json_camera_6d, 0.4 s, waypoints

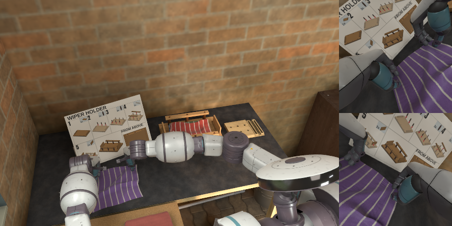R -203 282 1617, 1 78 62, -36 -58 73, 12, tips 21 41 153, 30 72 154, 6 75 154. L -377 327 1563, 1 78 62, 8 62 -78, 15, tips 21 -39 154, 30 -73 154, 6 -75 154. Base. Camera 1261, -1 -77 -63
{"right": {"position": [-0.203, 0.282, 1.617], "rotation": [-0.932, 0.234, -0.277, -0.362, -0.577, 0.732], "gripper": 0.012, "thumb": [0.021, 0.041, 0.153], "index": [0.030, 0.072, 0.154], "middle": [0.006, 0.075, 0.154]}, "left": {"position": [-0.377, 0.327, 1.563], "rotation": [0.996, -0.058, 0.062, 0.085, 0.622, -0.778], "gripper": 0.015, "thumb": [0.021, -0.039, 0.154], "index": [0.030, -0.073, 0.154], "middle": [0.006, -0.075, 0.154]}, "base": [0.000, 0.000, 0.000]}

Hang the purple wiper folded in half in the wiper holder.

{"right": {"position": [-0.208, 0.273, 1.635], "rotation": [-0.933, 0.235, -0.274, -0.361, -0.582, 0.729], "gripper": 0.005, "thumb": [0.022, 0.045, 0.152], "index": [0.030, 0.073, 0.154], "middle": [0.006, 0.074, 0.154]}, "left": {"position": [-0.380, 0.325, 1.573], "rotation": [0.997, -0.056, 0.057, 0.080, 0.629, -0.773], "gripper": 0.013, "thumb": [0.021, -0.043, 0.153], "index": [0.031, -0.078, 0.155], "middle": [0.006, -0.076, 0.155]}, "base": [0.001, 0.000, -0.001]}
